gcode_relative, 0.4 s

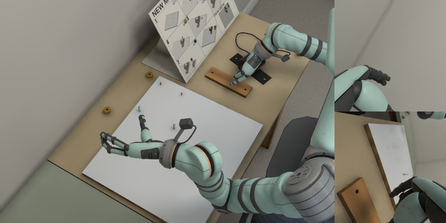R 402 -272 63, 49 -7 -87, 14 99 0, 44, tips 13 1 105, 13 78 105, 5 37 62. L 512 283 417, 84 -52 -17, -53 -85 -1, 81, tips 13 10 103, 18 -89 104, 3 -89 105. Base. Camera 152 782 1336, 26 -52 -82, -90 -44 0

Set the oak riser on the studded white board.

T1 G91 G1 X2.1 Y0.1 Z-3.9 A0.0 B0.0 C0.0 S43.8
T2 G91 G1 X-0.3 Y0.0 Z0.1
